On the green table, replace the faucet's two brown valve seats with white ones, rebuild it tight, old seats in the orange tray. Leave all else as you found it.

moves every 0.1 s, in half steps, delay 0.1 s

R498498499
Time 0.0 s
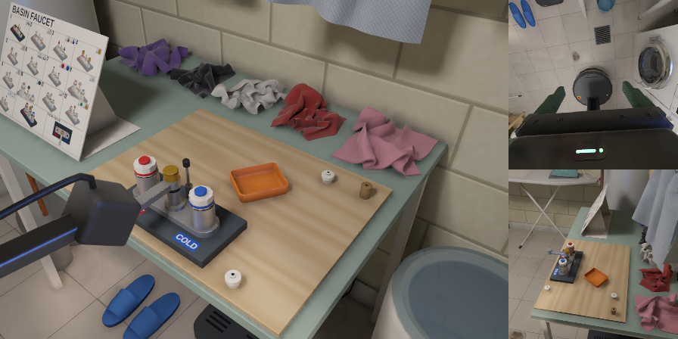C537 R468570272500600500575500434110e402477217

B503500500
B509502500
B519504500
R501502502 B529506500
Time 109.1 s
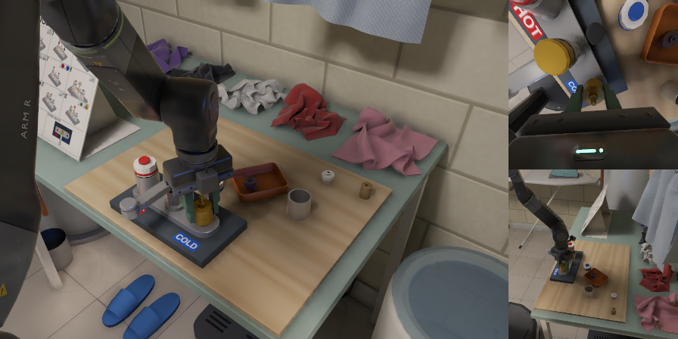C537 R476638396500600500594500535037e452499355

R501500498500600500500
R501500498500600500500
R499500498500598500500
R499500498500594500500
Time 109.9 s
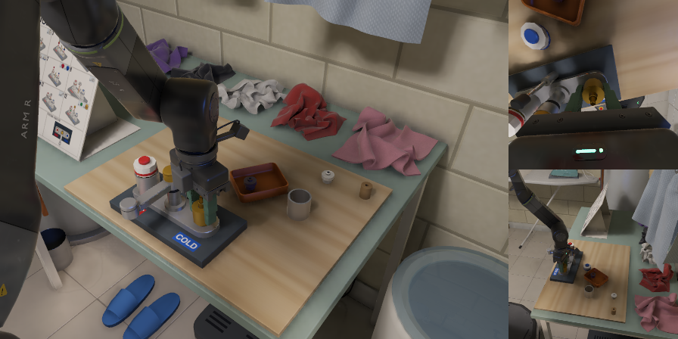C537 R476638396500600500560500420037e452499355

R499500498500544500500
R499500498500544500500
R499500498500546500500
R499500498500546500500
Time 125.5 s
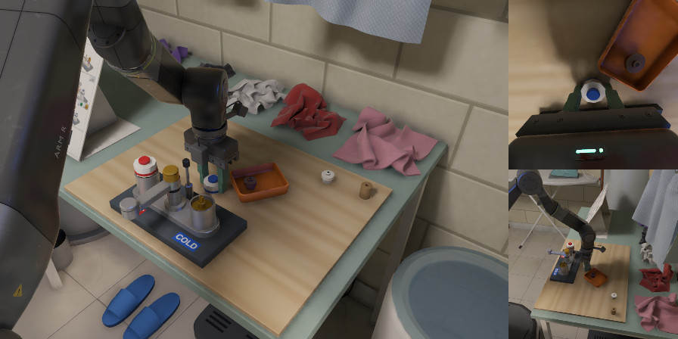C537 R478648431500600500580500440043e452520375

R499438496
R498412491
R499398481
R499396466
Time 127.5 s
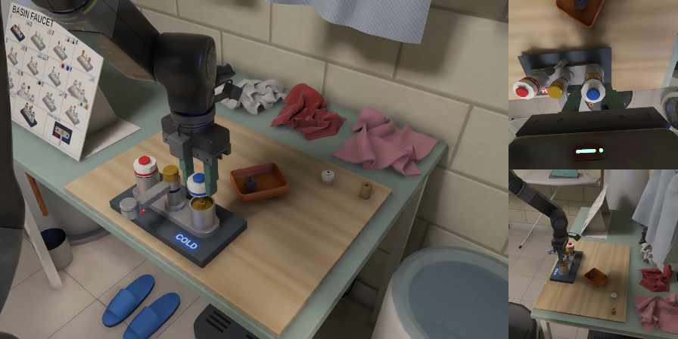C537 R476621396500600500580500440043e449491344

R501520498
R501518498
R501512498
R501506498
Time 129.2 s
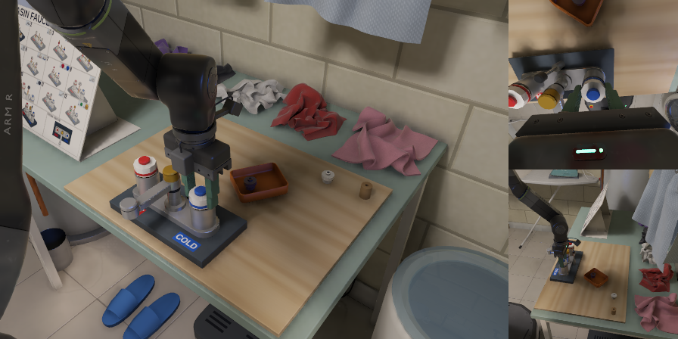C537 R476628396500600500580500440044e450494349

hold
R501512498
R501506498
R501500498
R501494498
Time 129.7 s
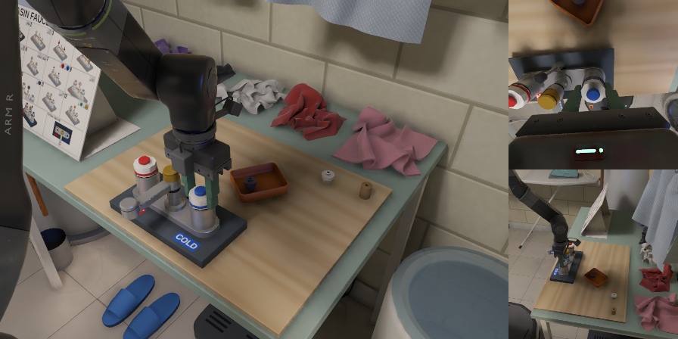C537 R476628396500600500580500440043e450494349

hold
hold
hold
R501498498500500500500
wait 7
R501500498500500500510
hold
hold
hold
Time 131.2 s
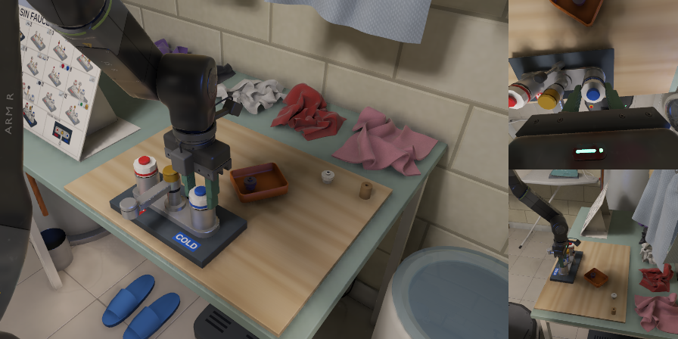C537 R476628396500600500580500440049e450494349

hold
hold
R501496498
R501484498
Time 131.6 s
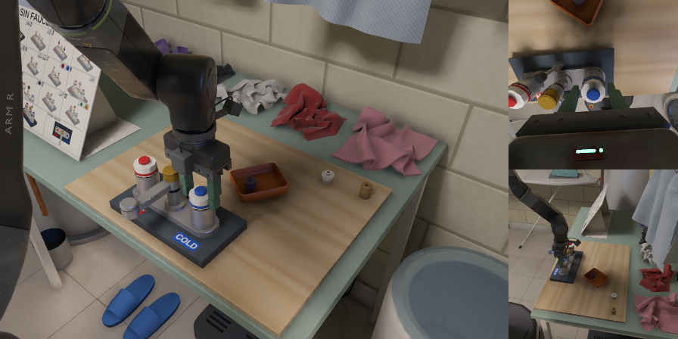C537 R476628396500600500580500440053e450494349

R501468498
R498454499
R490448505500500500506
R471456523
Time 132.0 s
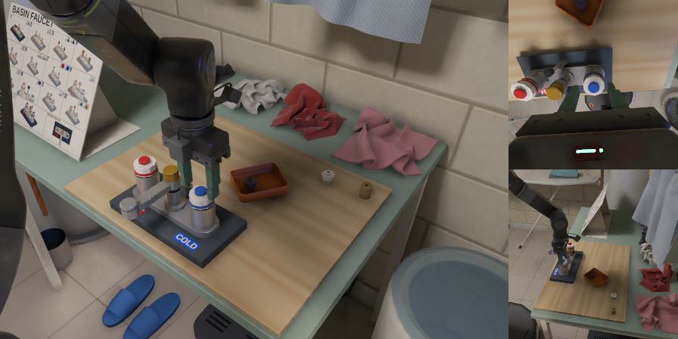C537 R475619396500600500580500440053e448490343

R449468540
R431482551
R424492555
R423500557501500502500
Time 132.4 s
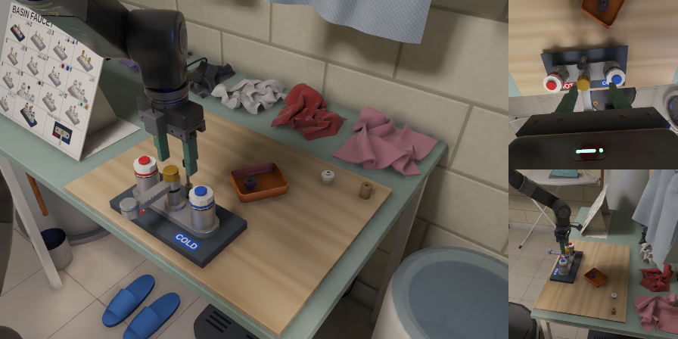C537 R461614407501600500580499440059e441490345

R429506552
R442510544
R455512533
R474512519
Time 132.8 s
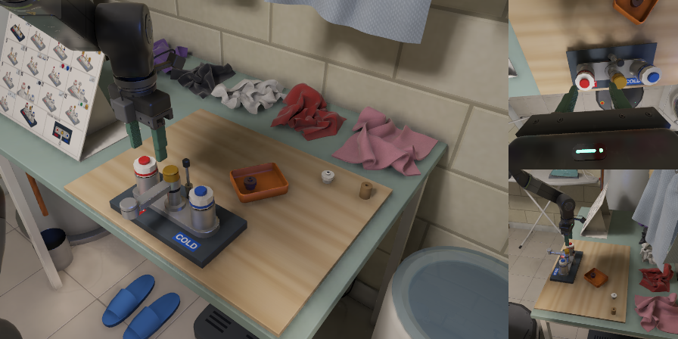C537 R448616417500600500580500440059e435494351

R487510509
R496506501
hold
hold
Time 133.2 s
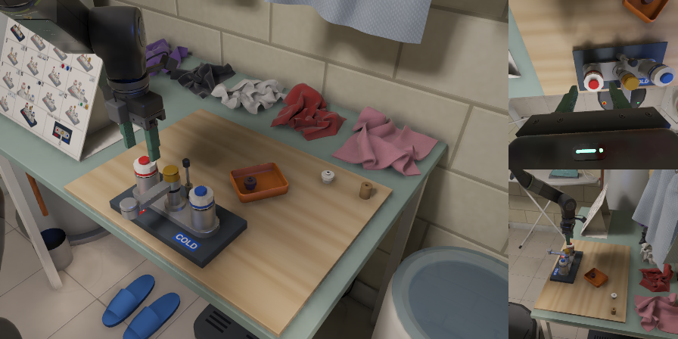C537 R446618418500600500580500440059e434495352

R502500499
R502510499
R501522498
R501534498
R501540498
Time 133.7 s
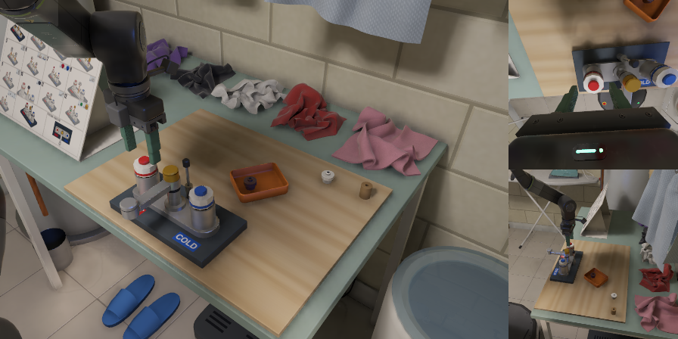C537 R446621418500600500580500440059e434497355

R502532499
R502520499
hold
hold
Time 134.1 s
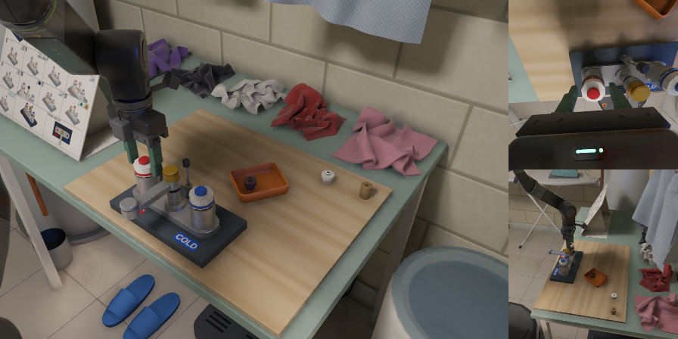C537 R446628418500600500580500440059e434500358

R501500498501500498468
hold
hold
R501498498
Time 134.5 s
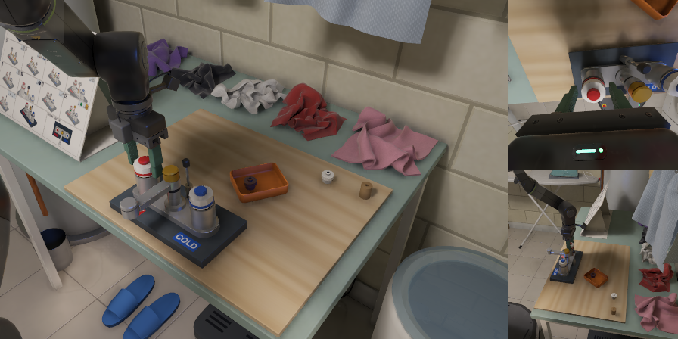C537 R446628418500600500580500440059e433500358

hold
hold
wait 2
R501490498
R501482498
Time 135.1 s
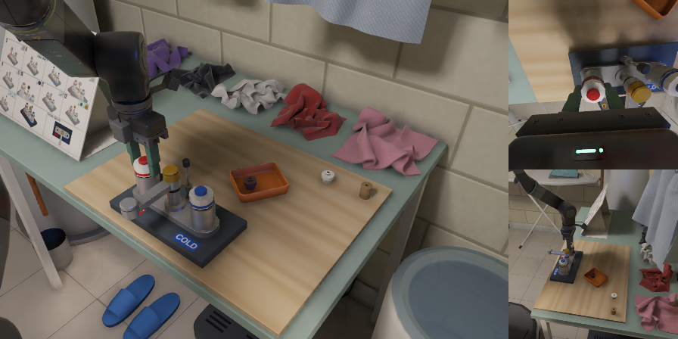C537 R446628418500600500580500440043e433500357

R501472498
R501472498
R504462501
R512456503
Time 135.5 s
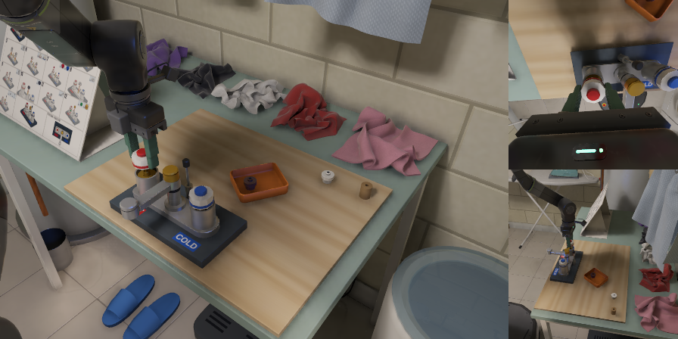C537 R447620419500600501580500440043e434497354

R538462513
R566480525
R584498534
R590514536
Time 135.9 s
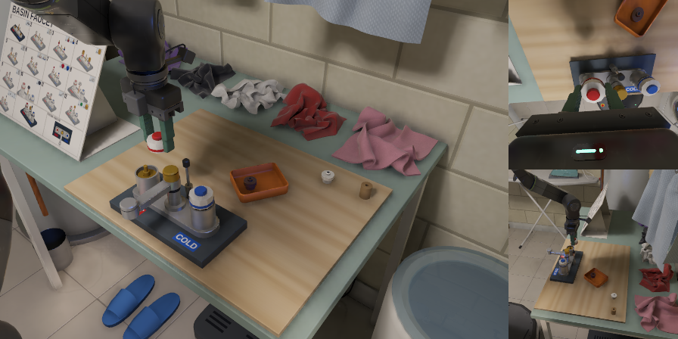C537 R459616424500600500580500440043e440498355

R584536534
R573560529
R552578521
R534586512
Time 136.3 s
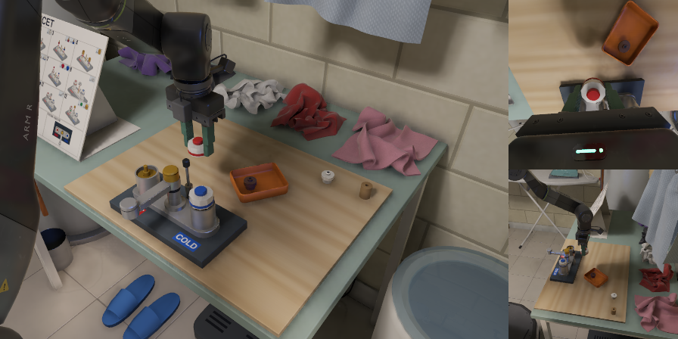C537 R474628430500600500580500440043e449508366

R517578505
R508562500
R502542499
R501526498
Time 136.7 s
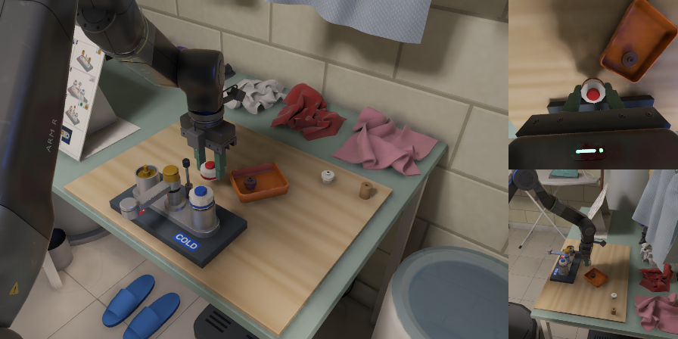C537 R477643431500600500580500440043e451517373

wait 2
R501498498
hold
R501500498
R501510498
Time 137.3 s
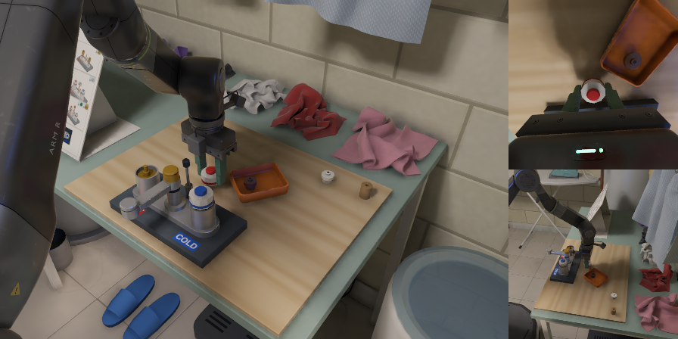C537 R477644432500600500580500440043e451518373

R501520496
R501524498
R501518498500500500510
R499510498
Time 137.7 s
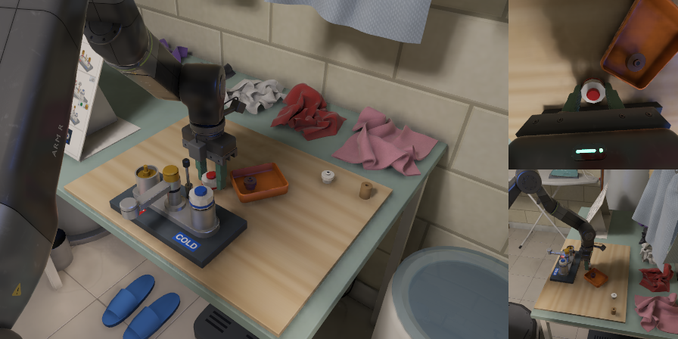C537 R477649431500600500580500440043e452521375

hold
hold
R501498498
hold
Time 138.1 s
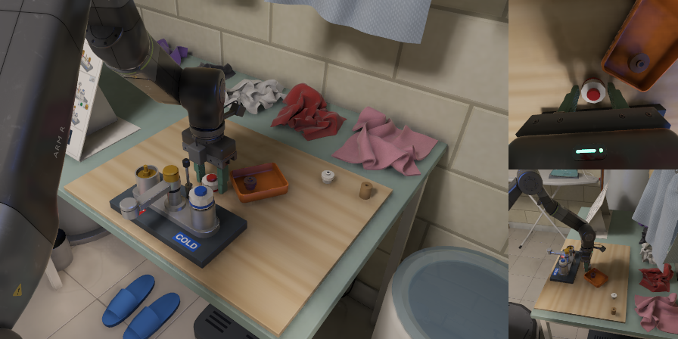C537 R477649431500600500580500440053e451521376

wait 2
R501488498
R501474498
R501450498
R499428498500500500510
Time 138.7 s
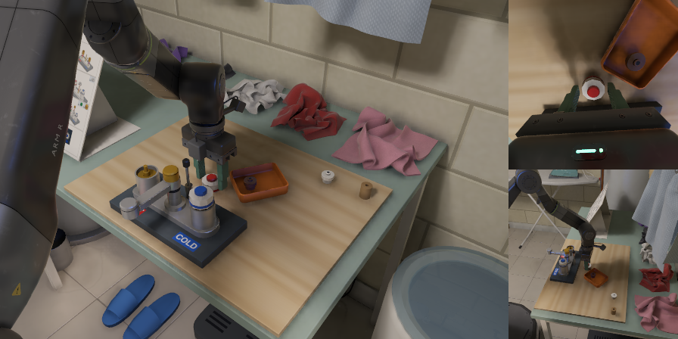C537 R477644431500600500580500440053e451517373

R491414493
R481408488
R464412481
R448422477499500502500
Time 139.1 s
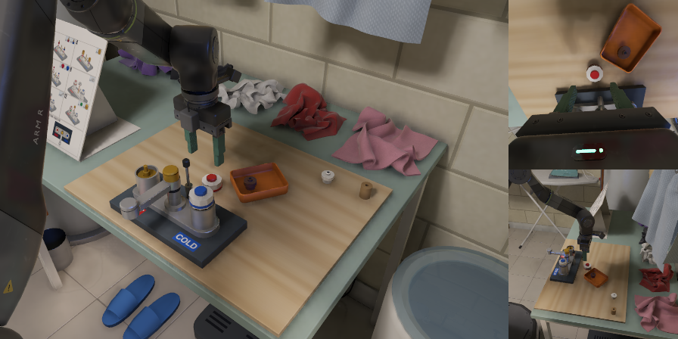C537 R472625429501600500580500440063e447506363

R434442471
R421462463
R417482462
R421496463
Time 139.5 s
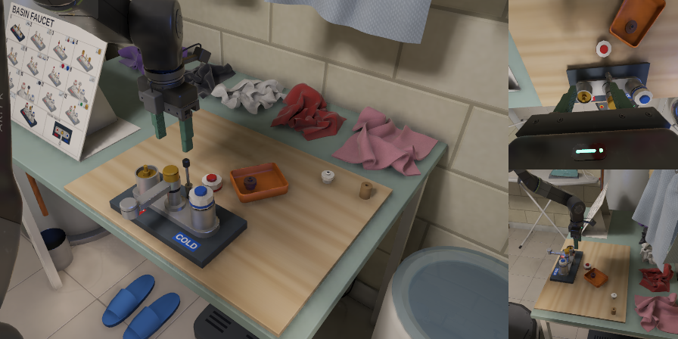C537 R456616422500600500580500440063e439497354

R439516472
R460530480
R482530491
R495520496
